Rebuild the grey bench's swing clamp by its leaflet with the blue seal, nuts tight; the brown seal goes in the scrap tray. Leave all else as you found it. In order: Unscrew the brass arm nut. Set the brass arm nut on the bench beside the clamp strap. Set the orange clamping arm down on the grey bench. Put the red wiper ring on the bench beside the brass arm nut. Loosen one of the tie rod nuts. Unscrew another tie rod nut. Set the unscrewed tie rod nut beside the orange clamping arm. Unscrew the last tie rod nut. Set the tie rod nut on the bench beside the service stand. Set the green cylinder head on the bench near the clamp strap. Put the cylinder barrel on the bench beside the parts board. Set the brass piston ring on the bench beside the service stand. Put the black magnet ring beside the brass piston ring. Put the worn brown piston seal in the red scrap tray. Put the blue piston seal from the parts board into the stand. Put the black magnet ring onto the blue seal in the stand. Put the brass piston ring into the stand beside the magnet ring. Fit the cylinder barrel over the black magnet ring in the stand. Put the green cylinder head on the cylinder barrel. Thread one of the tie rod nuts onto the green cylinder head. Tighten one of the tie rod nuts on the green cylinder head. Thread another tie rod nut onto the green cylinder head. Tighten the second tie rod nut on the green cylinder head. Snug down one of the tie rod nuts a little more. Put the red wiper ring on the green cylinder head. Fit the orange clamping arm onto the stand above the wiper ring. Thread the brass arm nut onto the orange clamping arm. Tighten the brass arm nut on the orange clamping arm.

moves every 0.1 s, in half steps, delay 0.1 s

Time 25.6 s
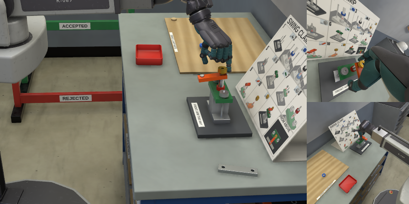C530 R547655581500600500574500433040t515508622i517591622m506536587r491532578l482532570e500606598

R478500505i499493501
R475500495
R476500485
R480500477i497500500
R487500473i497504499
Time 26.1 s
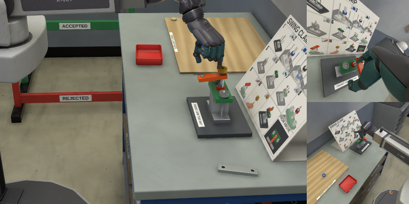C530 R542655582500600500574500433034t515509622i518580624m506536587r491532578l482532570e494606598

R494500471i496506499
R503500471i496509499
R512502474i497510499
R521502484i499508499
R527500497
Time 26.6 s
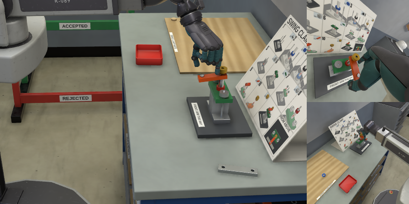C530 R542655574500600500574500433037t515509622i513586622m506536587r491532578l482532570e495606592

R523500510i502501500
R518500518
R514500520i502497501
R511500520i502494502
R505502522i502492502
